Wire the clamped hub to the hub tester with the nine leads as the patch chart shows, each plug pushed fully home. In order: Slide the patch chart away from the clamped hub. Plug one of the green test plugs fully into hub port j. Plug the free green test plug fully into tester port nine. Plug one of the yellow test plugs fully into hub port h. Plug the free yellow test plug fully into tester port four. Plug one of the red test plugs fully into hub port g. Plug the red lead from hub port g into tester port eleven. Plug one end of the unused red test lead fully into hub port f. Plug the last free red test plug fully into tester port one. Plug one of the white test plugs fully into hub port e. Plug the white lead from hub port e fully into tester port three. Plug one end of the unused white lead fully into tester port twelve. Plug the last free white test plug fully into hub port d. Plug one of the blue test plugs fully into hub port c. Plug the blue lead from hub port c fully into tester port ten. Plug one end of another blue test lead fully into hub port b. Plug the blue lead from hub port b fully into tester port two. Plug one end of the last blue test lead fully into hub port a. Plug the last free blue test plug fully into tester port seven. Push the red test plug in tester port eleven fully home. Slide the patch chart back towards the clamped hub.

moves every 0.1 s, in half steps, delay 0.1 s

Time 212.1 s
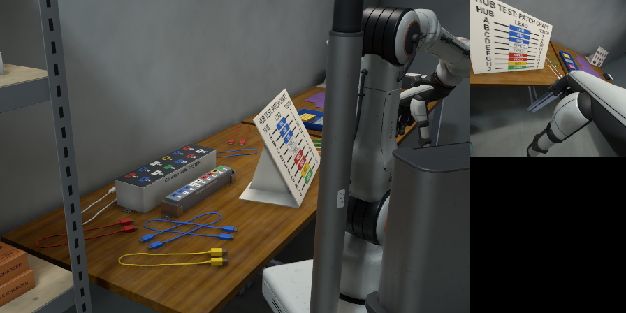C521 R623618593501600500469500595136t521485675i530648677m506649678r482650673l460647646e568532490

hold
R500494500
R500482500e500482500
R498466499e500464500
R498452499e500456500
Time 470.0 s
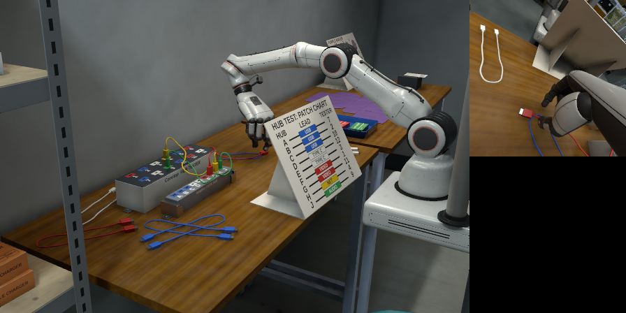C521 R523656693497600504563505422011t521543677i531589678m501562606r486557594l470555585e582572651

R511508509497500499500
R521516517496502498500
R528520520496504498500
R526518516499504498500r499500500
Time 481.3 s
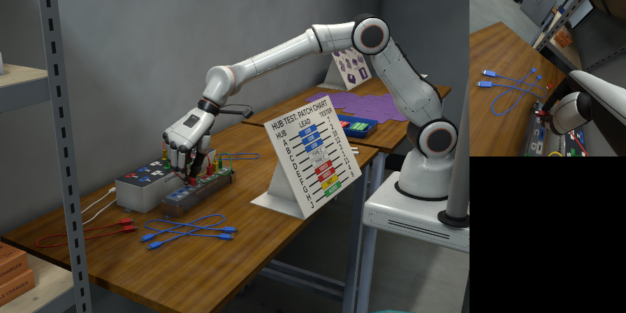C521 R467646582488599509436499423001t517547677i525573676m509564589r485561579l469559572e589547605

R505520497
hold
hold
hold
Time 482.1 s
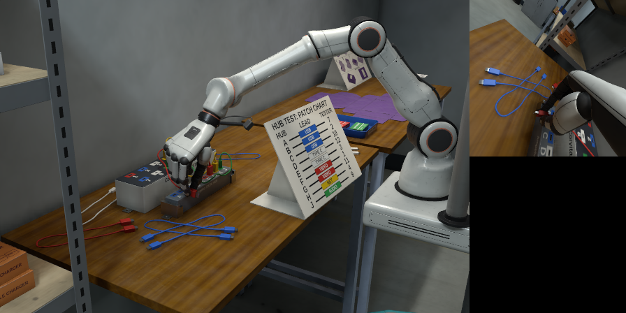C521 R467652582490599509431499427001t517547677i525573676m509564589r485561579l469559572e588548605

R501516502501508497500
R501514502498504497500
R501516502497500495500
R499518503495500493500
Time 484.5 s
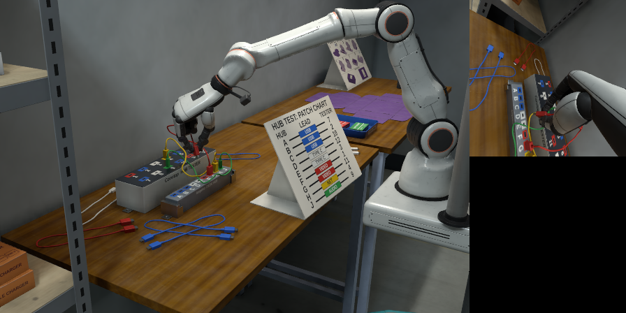C521 R469626607495595530401500484001t517546677i525572675m509564589r485561579l469559572e604538603

R498486564520554501500
R496484575523562499500
R492478578525566498500
R491472576524564496500
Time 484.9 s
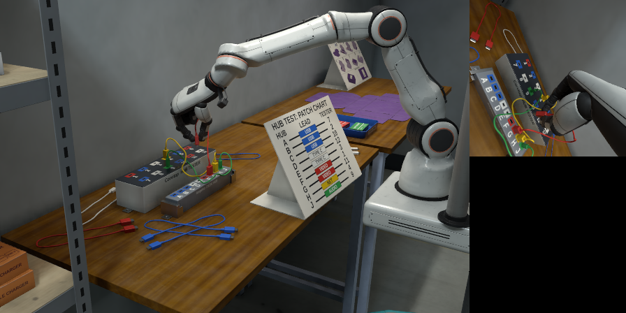C521 R468622622512591541404500527001t517546677i525572675m509564589r485561579l469559572e595542601

R484454572524556496500
R477444566523546499500
R477488555520538501500
R479548548517534500500
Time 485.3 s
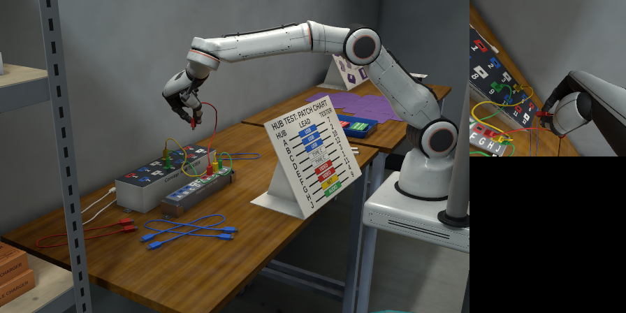C521 R465614637528585545420494560001t517546677i525572675m509564589r485561579l469559572e579556600

R483590536516524499500t507517496i502487495
R490598524512514499500
R498578511507506500500
R502552503
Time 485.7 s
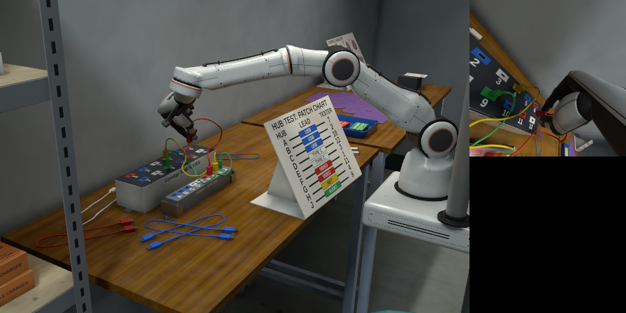C521 R462633643534581547429490569001t518546677i526572676m509564589r485561579l469559572e570568600

R503524501
R503508501
hold
hold
R504498502491502504500
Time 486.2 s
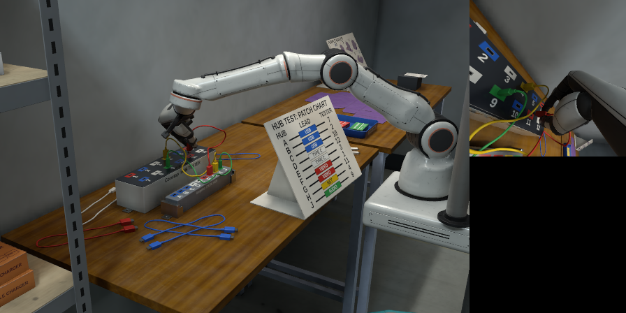C521 R462636643534581548428489569001t518546677i526572676m509564589r485561579l469559572e569569600

R504498502483504507500
R505500504485504506500
R506504501486504505500
R504508502
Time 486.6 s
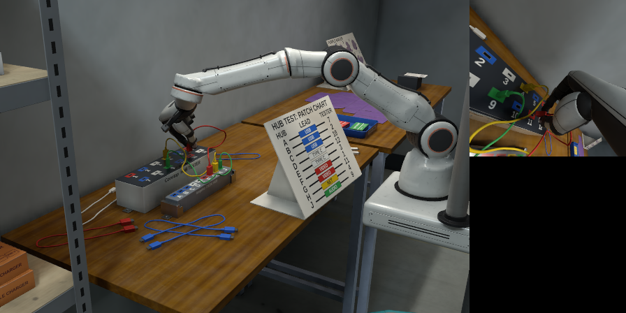C521 R462637642532586539431494572001t518546677i526572676m509564589r485561579l469559572e571567602

R504508502
R505506504
R506500505
R506500505502500499500
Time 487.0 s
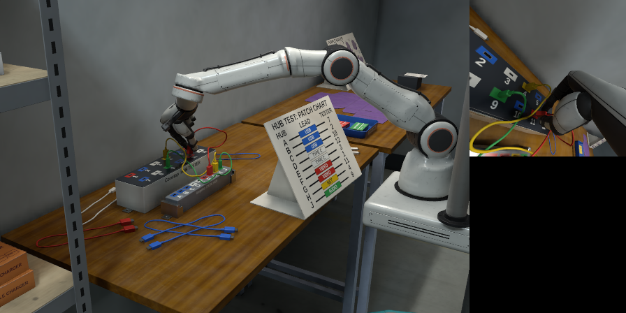C521 R462639643532587537431495572001t518546677i526572676m509564589r485561579l469559572e571566602

R506502505505500497500
R502504499513500491500
R496504491523500487500
R493506486523500487500
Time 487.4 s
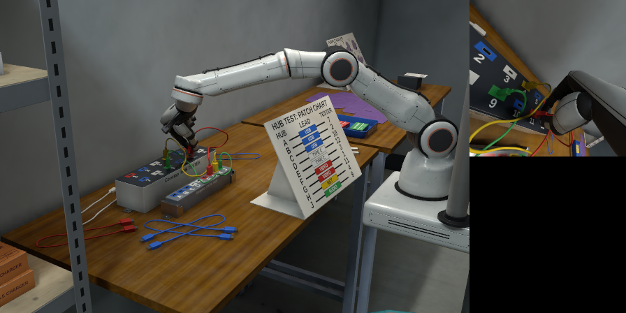C521 R463639643536583542431493572001t518546677i526572676m509564589r485561579l469559572e567571600

R495508486518500488500t505522494i500490497
hold
R503506498
R506502501502500499500t507521494i502486495
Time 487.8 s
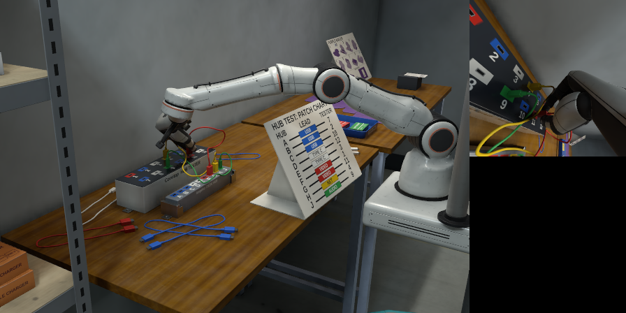C521 R461640641541576551430490571000t516548677i524574677m509564589r485561579l469559572e564578598

hold
hold
hold
R505502504490502507500
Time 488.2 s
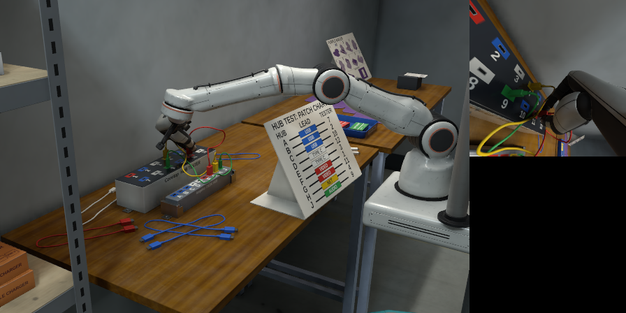C521 R461640641541576551430490571000t516549677i524574677m509564589r485561579l469559572e564578597

R506500505482504512500
R507498507476504519500
R509498506473506521500
R509498506470506523500
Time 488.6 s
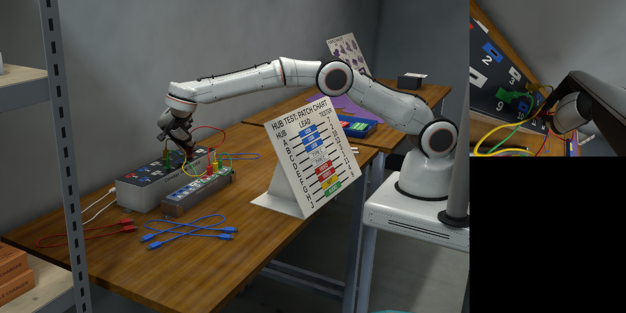C521 R461640642534585540432493573000t515549676i523575678m509564589r485561579l469559572e569569601

R507498507468506524500
R509498506468506524500
R509498506470506523500
R508498504475506520500
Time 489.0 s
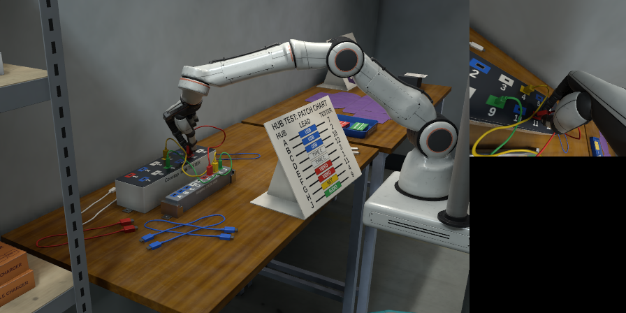C521 R462640642520596518436499577000t515550676i523576678m509564589r485561579l469559572e577558607

R505500504478504517500
R504500502488502511500
R503498501495502503500
hold
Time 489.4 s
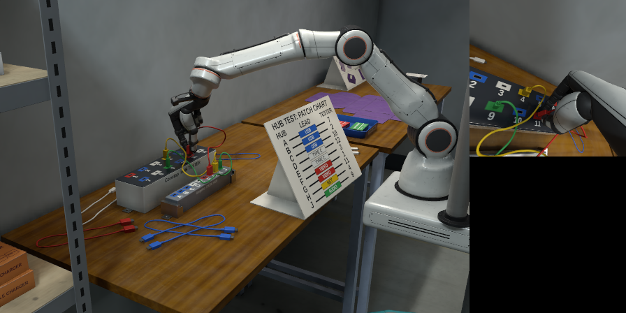C521 R462640642511599506438502579000t515550676i523576678m509564589r485561579l469559572e581554609

hold
R503500493t508522493i503481492
R502500489t509524493i504479492
R502502489i504478491
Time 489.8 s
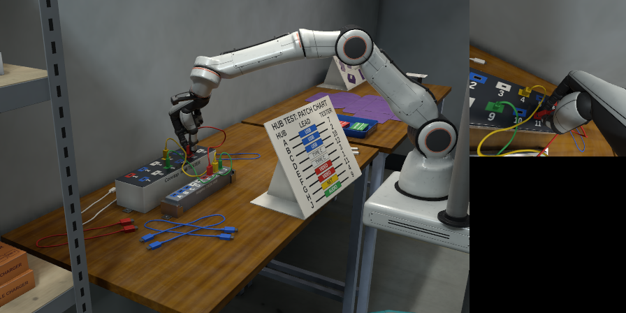C521 R462640642511599505439503579000t514551676i523576678m509564589r485561579l469559572e581554609

R503506491501500502500t509523493
R503510493t509523492i504476490
R503512493
hold
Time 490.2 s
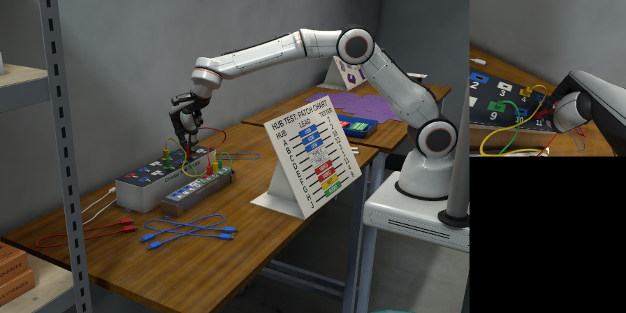C521 R462640641510599506439501579000t514553676i525577679m509564589r485561579l469559572e581554609

hold
hold
hold
hold
